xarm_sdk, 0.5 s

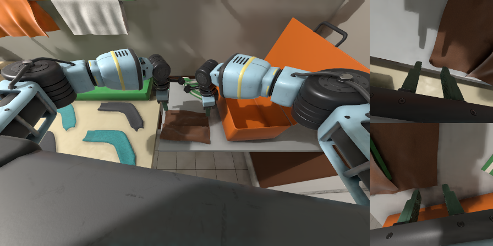R 575 -36 830, 2 -14 -99, 98 18 0, 41. L 574 172 830, 1 0 -100, -98 -18 -1, 37. Base. Head 9 57. Camera 178 11 1308, 53 9 -84, 16 -99 0
right.set_servo_cartesian([575.5, -35.7, 829.6, -179.7, 8.2, 100.6])
right.set_gripper_position(315)
left.set_servo_cartesian([574.2, 172.4, 830.0, -179.6, -0.2, -79.6])
left.set_gripper_position(282)
base.move(0.0, 0.0, 0.0)
head.move(9.3, 57.2)

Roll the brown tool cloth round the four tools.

right.set_servo_cartesian([562.1, -38.9, 806.0, -179.7, 7.7, 100.6])
left.set_servo_cartesian([574.7, 170.1, 806.0, -180.1, -0.2, -80.1])
left.set_gripper_position(259)
head.move(9.2, 57.2)
